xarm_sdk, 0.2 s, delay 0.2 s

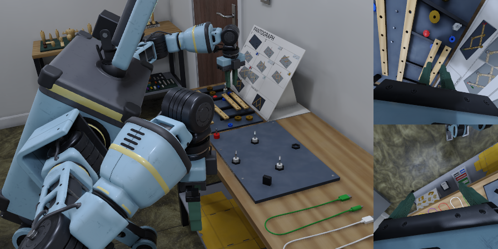R 349 -384 231, 0 -1 -100, 0 100 -1, 110. L 483 547 87, 0 0 -100, 86 51 0, 22. Base. Camera 386 -995 744, -6 88 -48, 100 3 -8
right.set_servo_cartesian([349.0, -383.7, 230.7, -179.7, 0.2, 180.0])
right.set_gripper_position(850)
left.set_servo_cartesian([483.0, 546.5, 87.1, -180.0, -0.2, 120.5])
left.set_gripper_position(170)
base.move(0.0, 0.0, 0.0)

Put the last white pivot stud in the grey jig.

right.set_servo_cartesian([349.1, -383.7, 230.6, -179.7, 0.1, 180.0])
left.set_servo_cartesian([470.7, 608.1, 86.4, -179.9, 0.0, 103.7])
base.move(0.0, 0.1, 0.0)
